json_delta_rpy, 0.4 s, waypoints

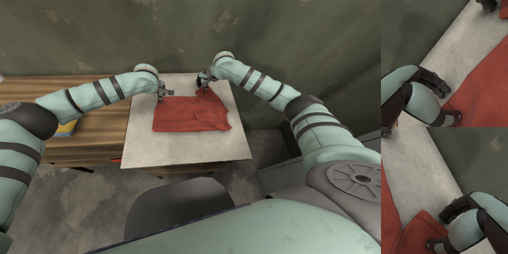R 597 -207 14, -5 -1 -100, 96 27 -5, 37, tips 13 14 105, 18 64 105, 4 64 105. L 582 -4 13, -5 1 -100, -97 25 5, 32, tips 13 -17 105, 18 -61 105, 3 -62 105. Base. Head -14 52. Camera 154 -19 485, 45 -15 -88, -24 -97 4

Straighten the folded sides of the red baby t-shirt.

{"right": {"position": {"x": -2.0, "y": -1.2, "z": -1.0}, "rotation": {"roll": 0.0, "pitch": -0.5, "yaw": 0.0}, "grip": 0.34, "thumb": {"thumb_x": 0.0, "thumb_y": 5.0, "thumb_z": 0.0}, "index": {"index_x": 0.0, "index_y": -5.0, "index_z": 0.0}, "middle": {"middle_x": 0.1, "middle_y": -5.1, "middle_z": -0.1}}, "left": {"position": {"x": -1.6, "y": 1.1, "z": -1.7}, "rotation": {"roll": -0.1, "pitch": -0.4, "yaw": 0.0}, "grip": 0.27, "thumb": {"thumb_x": 0.0, "thumb_y": -6.0, "thumb_z": 0.0}, "index": {"index_x": 0.0, "index_y": 3.8, "index_z": 0.0}, "middle": {"middle_x": 0.0, "middle_y": 5.0, "middle_z": 0.0}}, "base": {"forward": 0.0, "left": -0.2, "turn_left": 0.0}, "head": {"pan": 0.0, "tilt": -0.1}}
